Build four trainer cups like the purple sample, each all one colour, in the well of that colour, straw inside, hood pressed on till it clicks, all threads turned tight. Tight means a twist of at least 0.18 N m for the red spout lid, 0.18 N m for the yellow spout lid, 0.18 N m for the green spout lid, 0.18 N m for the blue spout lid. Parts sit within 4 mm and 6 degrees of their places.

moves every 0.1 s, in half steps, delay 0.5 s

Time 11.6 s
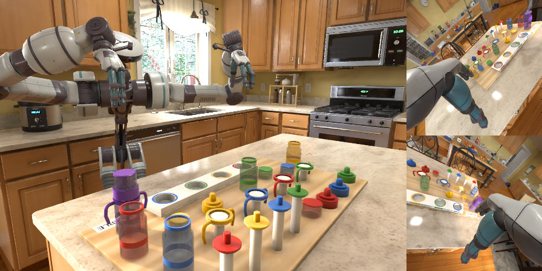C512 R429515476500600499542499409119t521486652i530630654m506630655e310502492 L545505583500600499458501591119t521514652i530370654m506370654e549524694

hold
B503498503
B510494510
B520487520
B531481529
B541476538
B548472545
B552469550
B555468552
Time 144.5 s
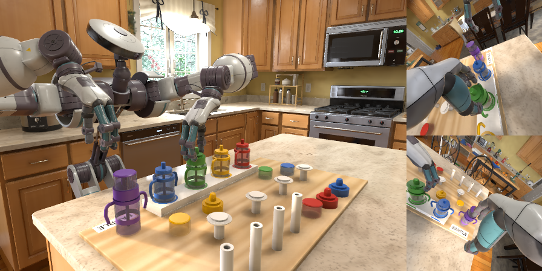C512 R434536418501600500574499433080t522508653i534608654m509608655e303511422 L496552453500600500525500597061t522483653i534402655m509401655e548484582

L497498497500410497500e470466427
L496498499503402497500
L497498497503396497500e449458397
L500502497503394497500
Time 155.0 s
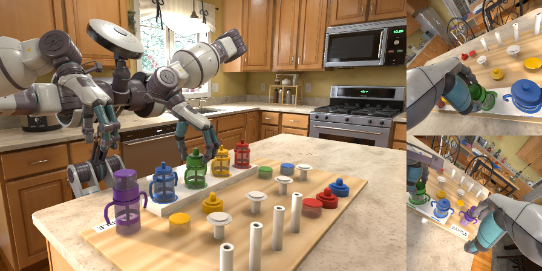C512 R434536418501600499574499433080t522508653i534608654m509608655e303511422 L495556452501600500412501547049t521477653i534408654m509407654e534467559

L503516500500570503500
L503518500500568503500
L504520498500564503500
L504522498500554503500e516546504
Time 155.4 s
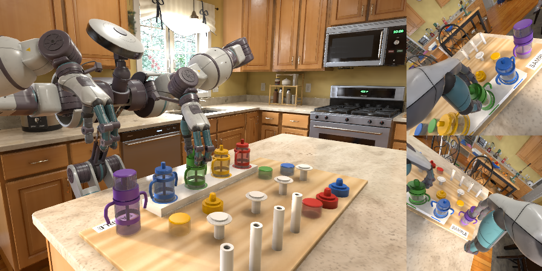C512 R434536419501600499574499433080t522508653i534608654m509608655e303511422 L496556453502600499463501593049t521477653i534408654m509407654e543474575

L504526498500544503500e514548500
L504530498501538501500
L504532498501536501500
L501534499501532501500
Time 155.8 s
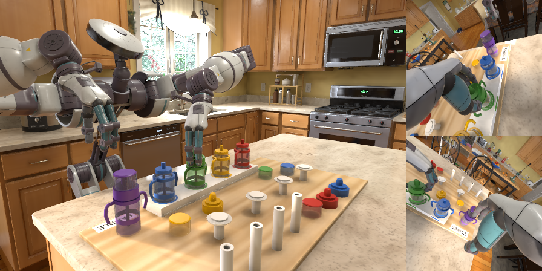C512 R434536418501600499574499433080t522508653i534608654m509608655e303511422 L496556453502600499514501599049t521477653i534408654m509407654e548482581

L503534500503526500500
L503532500503516500500
hold
L503532500503504503500
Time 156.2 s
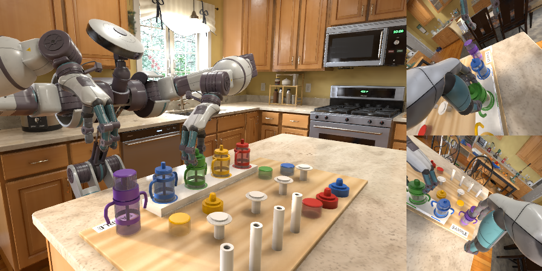C512 R434535419501600499574499433080t522508653i534608654m509608655e303511422 L496557453501600498544501590049t522477653i533408654m508407654e550490581

hold
hold
L503518500503496500500t501471493i499515497m500514496e499490501
L503504500503490500500t500489498i500506499m500505499e497480506
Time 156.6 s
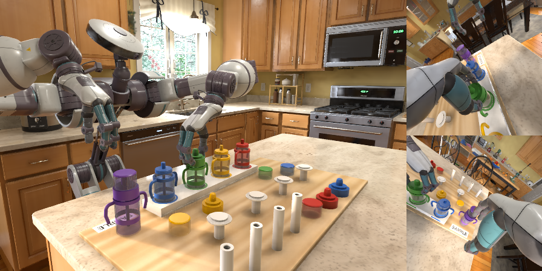C512 R434535419501600499574499433080t522508653i534608654m509608655e303512422 L496557453501600498557501582049t523477653i533408654m508408654e550494579

L503502500500492500500t500501500i499500500m500501500
L503500500i500499500m500499500
Lt501500500
Li500499500m500499500
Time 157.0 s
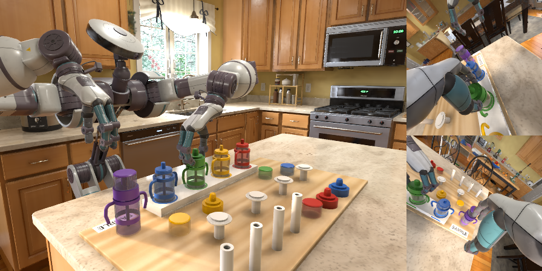C512 R434535419501600499574499433080t522508653i534608654m509608655e303511422 L496557453500600498557501582049t523477653i533408654m508407654e550493579

Lt500501500i500497500m500498500
Lt499506500i499493500m500493500
R503500500 L500498500t499504500i500497500m500496500
R513490501500498500500 L500482500500496500500t499504500i500496500m500495500
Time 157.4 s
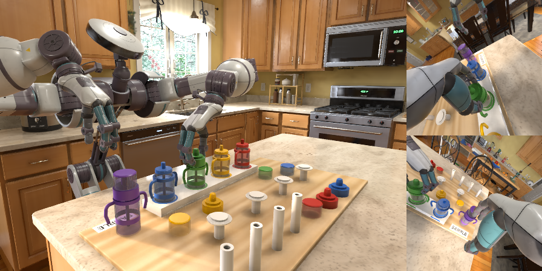C512 R434536418501600500574499433080t522508653i534608654m509608655e303511422 L496556453500600499553501585054t523480653i533406654m509406654e550492580

R526478502500496500500 L504464501500492500500t499505500i500494500m500494500
R554484504500492500500 L533456501500492500500t499508500i500491500m500491500
R578502505500488500500 L568462498500490500500e501488523
R585516506500478500500e567484470 L588480498500486500500m500497500e502494524
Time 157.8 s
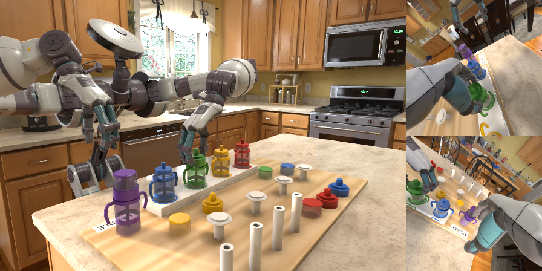C512 R434536418501600499574499433080t522508653i534608654m509608655e303511422 L496556453500600499553501585062t523483653i533401654m509401654e550492580

R578520505500468500500 L588498498500480500500e503498525
R575522505500464500500 L576504498500472500500
R582530506499464499500 L566506500501466499500
R591534506500466497500 L568506498501462499500
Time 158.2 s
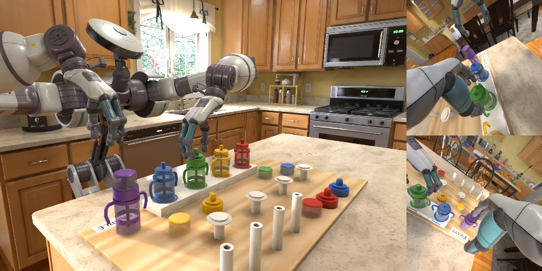C512 R442532419501600500577499436080t522508653i534608654m509608655e313509416 L500549453501600499549501587077t522490653i533393654m509393654e550489583

R599540506501466499500e580502477 L575512497500462500500e498484517
R601544507501466499500 L582516498499462499500e498486514
R598542507500466497500 L589516499499462499500e498486514
R586540505500464497500 L595518499499462499500e497488509
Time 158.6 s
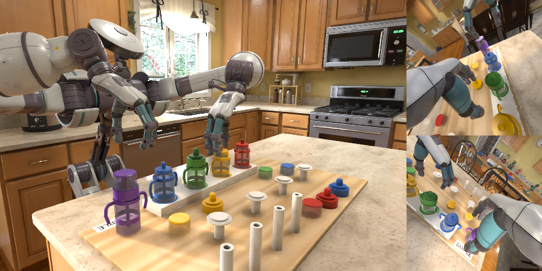C512 R458536420500600500588500453080t522508653i534608654m509608655e323507412 L516548452500600499536501593080t521492653i533392654m509391654e550488587

R576538504500464497500 L599520498499462499500
R571546504500470497500 L602522497500462497500
R574550504499476499500 L607522497500462497500
R568558504499480499500 L607524497500464500500e500504489
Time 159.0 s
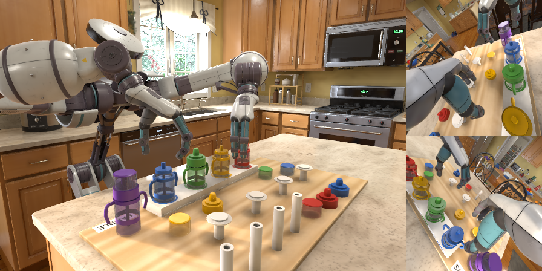C512 R481545422500600500598500479080t522508653i534608654m509608655e345508406 L534550452500600499506501600080t521492653i533392654m509391654e550485591

R557562504500484497500 L607524497499464499500e498500482
R534552502501488499500 L607524497500464497500e498502476
R516536501500492500500 L606522496500464497500e499510472
R504520498499496499500 L607522497500464497500e499514469
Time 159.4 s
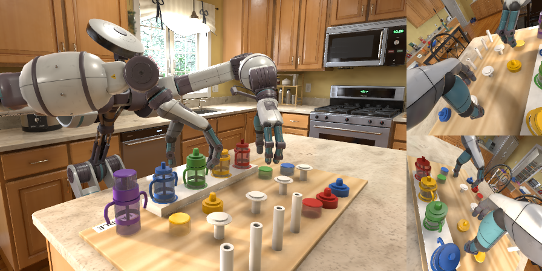C512 R497554423500600500600500503080t522508653i534608654m509608655e361512404 L556554452500600499478501597080t521492653i533392654m509391654e550485591

R500508500 L605522497500464497500e496510463
L599520498500466497500e496512460
L588520498500470497500e496514460
L566516497500476497500
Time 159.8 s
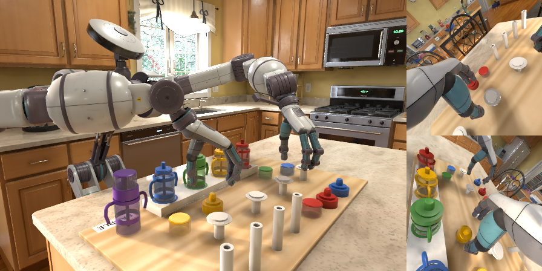C512 R508565423500600500599500515080t522508653i534608654m509608655e369517404 L579559451500600499453500588080t521492653i533392654m509391654e550487586

L542510496500484497500
L520506500
hold
hold
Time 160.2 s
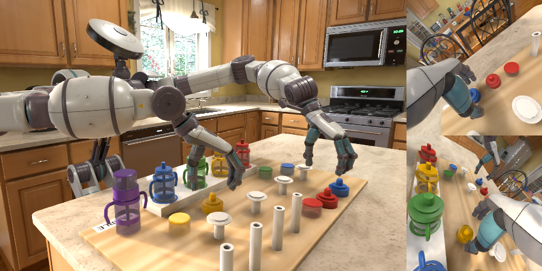C512 R508567423501600499599500516080t522508653i534608654m509608655e369518404 L601563451500600499432500574080t521492653i533392654m509391654e549490578

hold
hold
hold
hold
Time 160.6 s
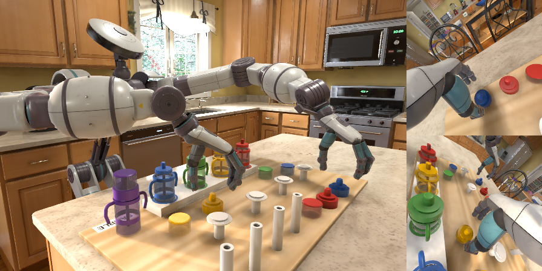C512 R508567423501600499599500516080t522508653i534608654m509608655e369518404 L609565451500600499425501567080t521492653i533392654m509391654e549491575

R499500501
hold
hold
hold
R500514503t500502500i500496500m500497500
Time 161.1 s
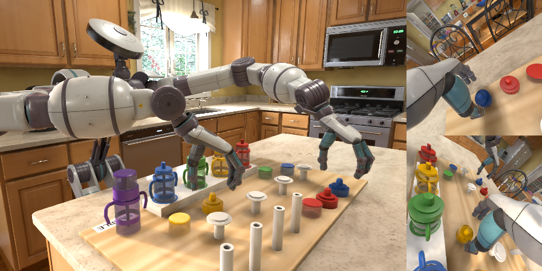C512 R508567423501600499599499516080t522508653i534608654m509608655e369518404 L609565451501600499426501567080t521492653i533392654m509391654e549491575

R500532506500498500500t500504500i500495500m500495500
R500546503i500495500m500495500e500514500
R500552500t500504500i500495500m500495500e500516500
R500548500t500504500i500495500m500495500e500516500
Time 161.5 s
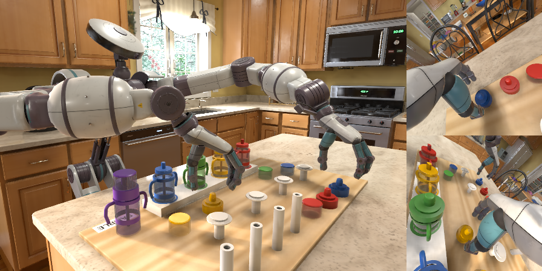C512 R508567424501600499599499516080t522508653i534608654m509608655e369518404 L609565451501600499426501567080t521492653i533392654m509391654e549491575

R500540500t500504500i500495500m500495500
R500524500t500504500i500495500m500494500
R500516500t500504500i500495500m500494500 L500500500
R500508500t500504500i500495500m500494500
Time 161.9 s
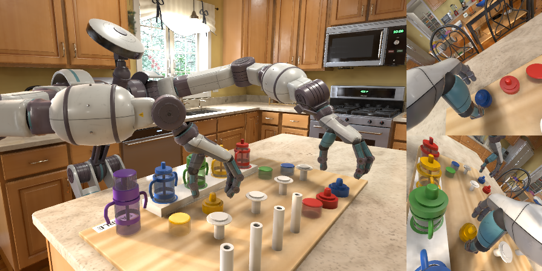C512 R508575424501600499599500517070t522512653i534602654m509602655e369521404 L609565451501600499426501567080t521492653i533392654m509391654e549491575

Rt500504500i500495500m500494500
Rt500504500i500495500m500498500
Rt500499500i500495500m500500499
Rt500508499i500498499m500496498
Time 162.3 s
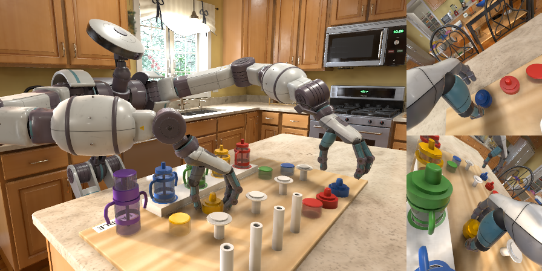C512 R508582424501600499599500517058t522517653i534595655m509595655e369523404 L609565451501600499426501567080t521492653i533392654m509391654e549491575

Rt501522496i499492498m500489497
Rt503535492i498486497m500484495
Rt503537491i498483496m499482494
R500496500t503537491i498481496m499480494
R500480500500496500500
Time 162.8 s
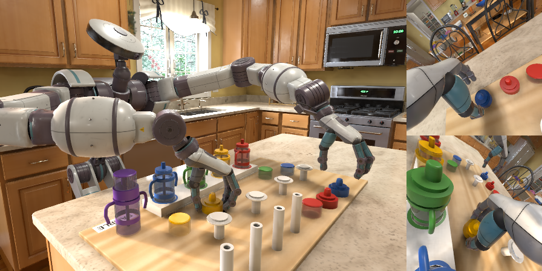C512 R508582424501600499599499517054t522517654i534590655m509592654e369523404 L609565451501600499426501567080t521492653i533392654m509391654e549492575

R500460503500492500500i498482496
R502432513500486500500
R503416525500480500500e518468501
R508412541501478501500e521464501
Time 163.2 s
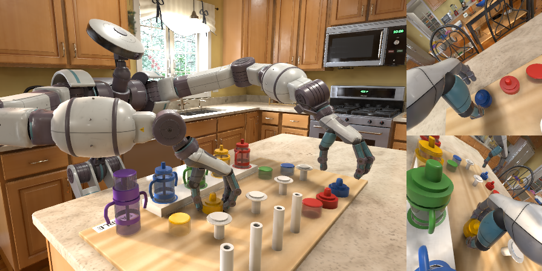C512 R508582424501600499599499517049t522521653i534590654m508591654e369523404 L609565451501600499426501567080t521492653i533392654m509391654e549492575

R510422551501478501500e528470502
R508444549501472501500e533482503
R508460544500466500500
R508472544500464500500
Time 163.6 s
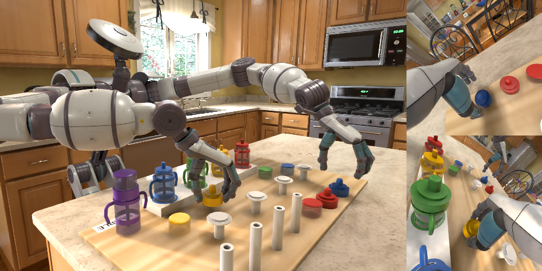C512 R508572426501600499597499524049t522520653i534589654m508590654e370519404 L609565451501600499426501567080t521492653i533392654m509391654e549491575

R510474551501464501500
R511474558501466501500
R513474568501464501500e553494509
R513476570500464500500e554494510
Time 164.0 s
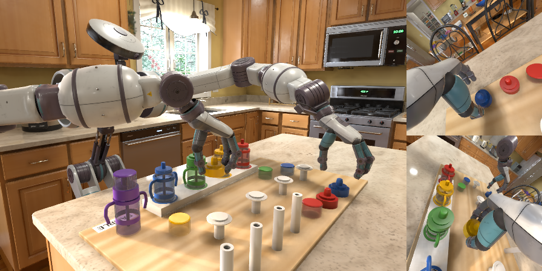C512 R510557436501600499591500542049t522520653i534589654m508590654e377515405 L609565451501600499426501567080t521492653i533392654m509391654e549491575

R512478569500464500500e553494511
R510482562501464501500
R510486554501464501500
R508490544501466501500
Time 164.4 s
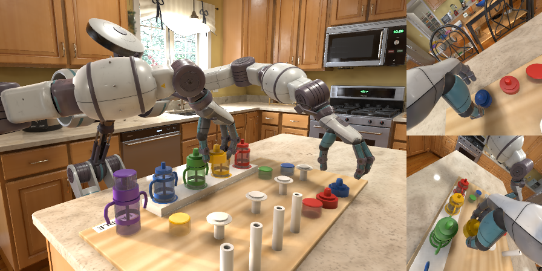C512 R512551447501600499577500564049t522520653i534589654m508590654e386514406 L609565451501600499426501567080t521492653i533392654m509391654e549491575

R508492541500466500500
R510494554500472500500e546494516
R511500563499480501500
R508506549499486501500
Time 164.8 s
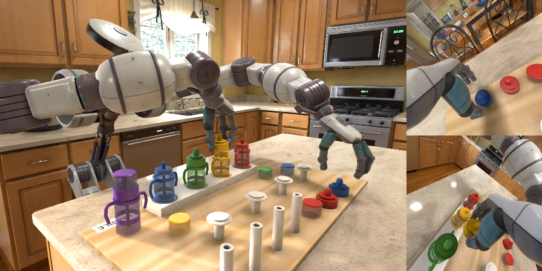C512 R514547461501600499556500583049t522520653i534589654m508590654e397514409 L609565451501600499426501567080t521492653i533392654m509391654e549491575

R503512525501490501500
R502510507
R500504500
R499500499500500500500
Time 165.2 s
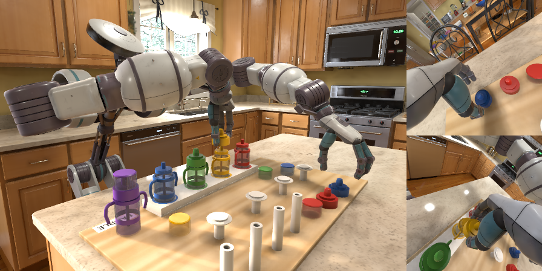C512 R516545472501600499536500593049t522520653i534589654m508590654e407514412 L609565451501600499426501567080t521492653i533392654m509391654e549491575

hold
hold
hold
R500510503499500499500
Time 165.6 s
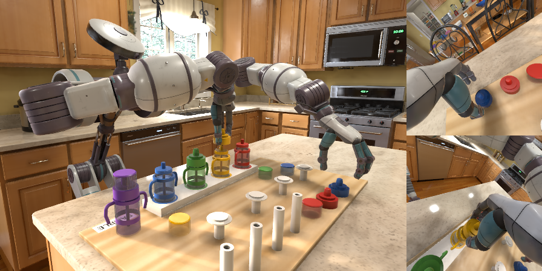C512 R517547477500600500531500595049t522520653i534589654m508590654e410515413 L609565451501600499426501567080t521492653i533392654m509391654e549491575

R499522504500500497500
R497530503500500497500
R499532501
R500530500
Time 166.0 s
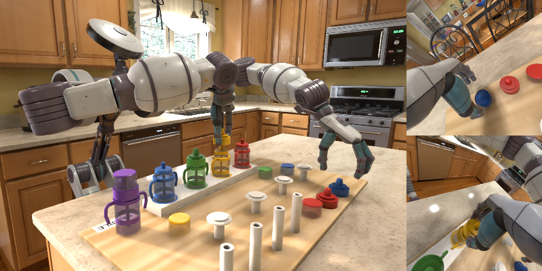C512 R517547477500600500531500595049t522520653i534589654m508590654e410515413 L609565451501600499426501567080t521492653i533392654m509391654e549491575

R500526500e500508500
R500520500e500502500
R500518500500502500500
R500512500500516500500
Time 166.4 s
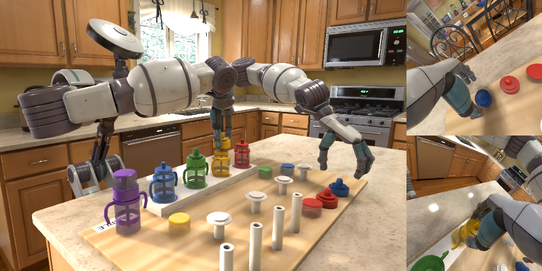C512 R517552477502600499531500595049t522520653i534589654m508590654e409519413 L609565451501600499426501567080t521492653i533392654m509391654e549491575

R500512500500534500500
R500512500500556500500
R500512500500574500500e446472482
R500514500501580499500e444462483
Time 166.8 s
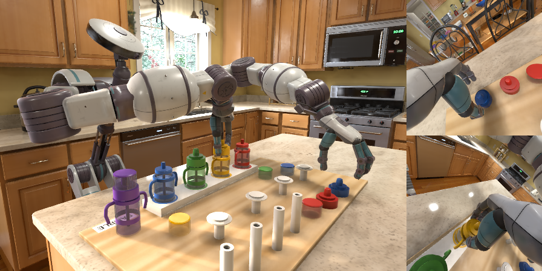C512 R517557477502600499531500595049t522520653i534589654m508590654e408520412 L609565451501600499426501567080t521492653i533392654m509391654e549491575

R500512500501578499500e456460488
R499512499501576499500e472464495
R499514499500576500500e486480498
R500514500500574500500e500490500
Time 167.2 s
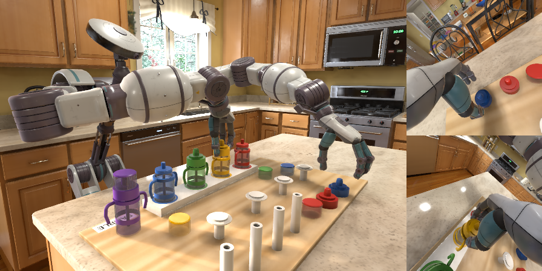C512 R517557478501600498558501581049t521520653i534589654m508590654e401516410 L609565451501600499426501567080t521492653i533392654m509391654e549492575

R500514500500576500500
R500514500500580500500
R500514500500584500500
R500514500499590501500e566478524
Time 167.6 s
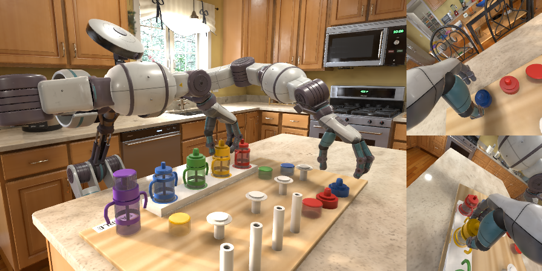C512 R517557477501600499593499537049t521520653i534589654m508590654e395508408 L609565451501600499426501567080t521492653i533392654m509391654e549491575

R499514499499598501500e586470537
R500514500497604503500e599476544
R500514500497606503500e606472554
R499514501499606504500e601428568 Le500504500
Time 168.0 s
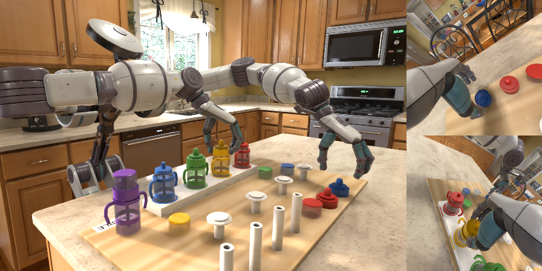C512 R517557477501600500598499481049t521520653i534589654m508590654e401505410 L609565451501600499426501567080t521492653i533392654m509391654e549491575

R499514501499606504500e590382585
R499514501499606504500e580362601
R499514501499606504500e572382604
R499514501499598504500e562428586
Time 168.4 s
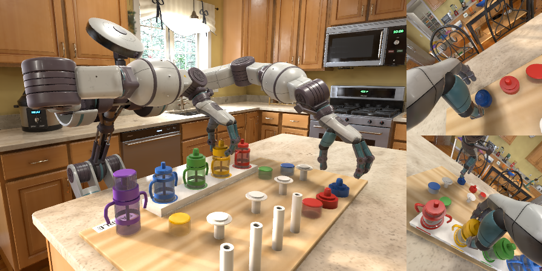C512 R517557477502600500562499421049t521520653i534589654m508590654e419499419 L609565451501600499426501567080t521492653i533392654m509391654e549491575

R499514501500586503500e548462565
R500512500500562503500e532474547
R500512500500530503500e518488525
Re509500508
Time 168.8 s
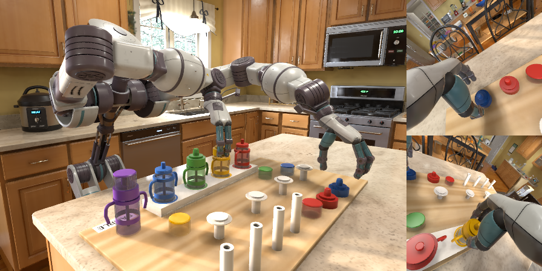C512 R517557476502600500489501401049t521520653i534589654m508590654e434473437 L608565451501600499426501567080t521492653i533392654m509391654e549491575

hold
hold
R500506500t501520497i499491499m500491498
R500500500t500501500i500499500m500499500
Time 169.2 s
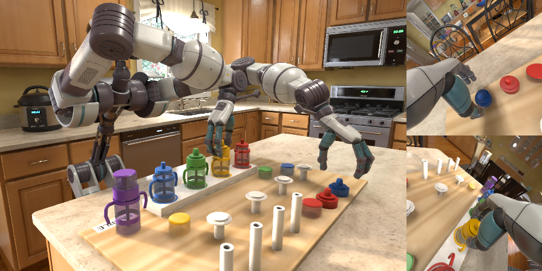C512 R517557476501600499439500420049t522520653i534589654m508590654e441466447 L609565451501600499426501567080t521492653i533392654m509391654e549491575

Rt500499500i500501500m500500499
R500504500m500501500
R500502500t500501500i500501500
R500496500500498500500t500500499i500501500m500501500
R501482501500484500500t500496500i500505500m500505500
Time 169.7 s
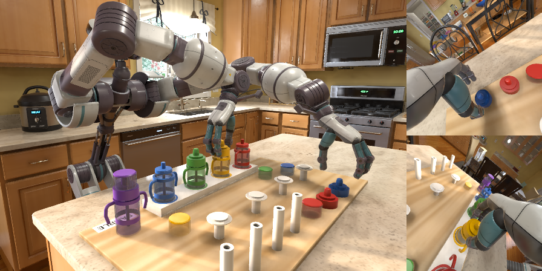C512 R516557476500600499439500421050t522520653i534590655m508590654e441466447 L609565451501600499426501567080t521492653i533392654m509391654e549491575

R502472504499464499500t500497500i500507500m500507500
R499478504500436497500t500499500e463472484
R497492503501410499500t500502500m500502500e447476469
R499498499501398499500e432484455
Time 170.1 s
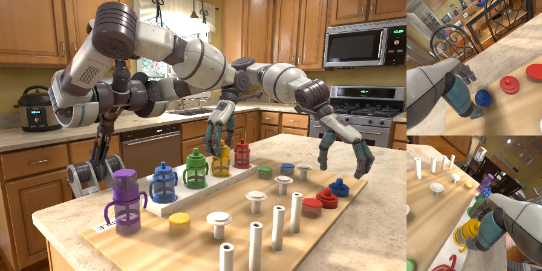C512 R516557476500600500439500421054t522517653i534591655m508592654e441466447 L609565451501600499426501567080t521492653i533392654m509391654e549491575

R499500499500396497500t500502500
R499500499500396497500m501500500e414504437
R499500499501396499500
R497500500501396499500e401528427
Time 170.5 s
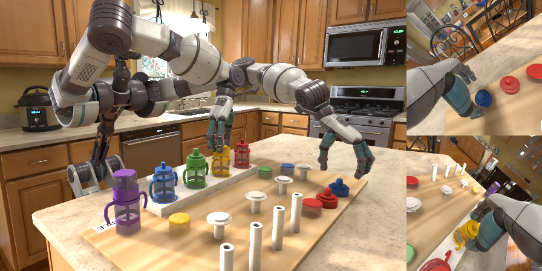C512 R517553477501600499470500405063t522515653i534598655m508599654e433461444 L609565451501600499426501567080t521492653i533392654m509391654e549491575

R497500500503396497500e399534432
R499500499503404497500
R498500496503412497500e424534455
R500502497504420498500e440526468
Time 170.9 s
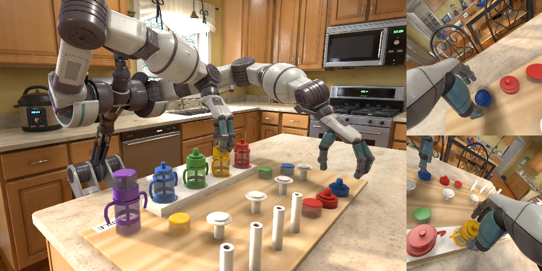C512 R517553477500600499544499410061t522517653i534598654m509599654e417462432 L609565451501600499426501567080t521492653i533392654m509391654e549491575

R501498499504428498500
R501500499504436498500e468536475
R501500496504438498500
R501502499503438500500e491574469
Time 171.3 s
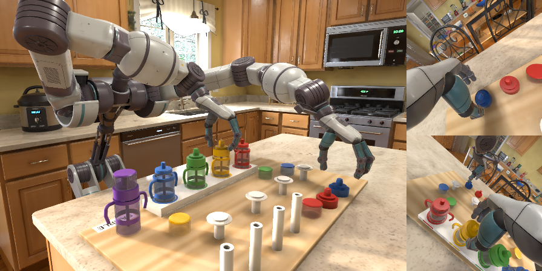C512 R516553478500600498593499463061t522517653i534598654m509599654e400468421 L609565451501600499426501567080t521492653i533392654m509391654e549491575

R503500497503438500500e501604465
R501502496503436500500
R501504496501432501500
R501502499501428501500
